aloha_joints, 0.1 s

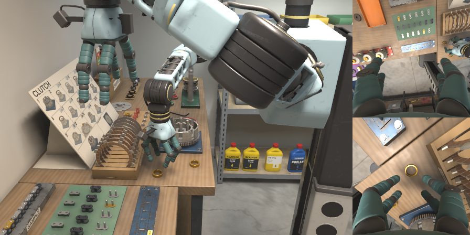R joints 84 -3 -102 81 86 -79 107, 398 97 52, -1 -1 -100, 92 -38 0, 43, tips 19 -30 131, 19 29 131, -19 29 131, -19 -29 131. L joints 145 69 -114 96 -68 115 -62, 404 381 386, 0 0 -100, 0 -100 0, 112, tips 19 66 131, 19 -66 131, -19 -66 131, -19 66 131. Torso joints 766. Base. Camera 162 866 561, 22 -88 -42, -97 -24 0
[2.529, 1.201, -1.989, 1.677, -1.184, 2.016, -1.079, 1.00, 0.019, 0.066, 0.131, 0.019, -0.066, 0.131, -0.019, -0.066, 0.131, -0.019, 0.066, 0.131, 1.466, -0.048, -1.774, 1.408, 1.500, -1.370, 1.865, 0.38, 0.019, -0.030, 0.131, 0.019, 0.029, 0.131, -0.019, 0.029, 0.131, -0.019, -0.029, 0.131, 0.766, 0.000, 0.000, 0.000]

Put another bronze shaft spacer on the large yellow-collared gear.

[2.529, 1.200, -1.989, 1.676, -1.183, 2.016, -1.079, 1.00, 0.019, 0.066, 0.131, 0.019, -0.066, 0.131, -0.019, -0.066, 0.131, -0.019, 0.066, 0.131, 1.457, -0.059, -1.781, 1.395, 1.488, -1.357, 1.865, 0.39, 0.019, -0.030, 0.131, 0.019, 0.030, 0.131, -0.019, 0.030, 0.131, -0.019, -0.030, 0.131, 0.766, 0.000, 0.000, 0.000]
